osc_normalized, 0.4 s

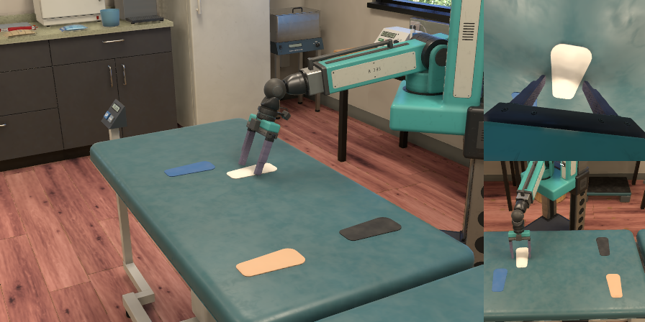R 583 360 18, 25 28 -93, -74 68 0, 96. Camera -41 2218 799, 31 -88 -36, -95 -32 -3

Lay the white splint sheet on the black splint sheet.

[-0.004, 0.003, -0.012, 0.000, 0.000, 0.000, -0.50]
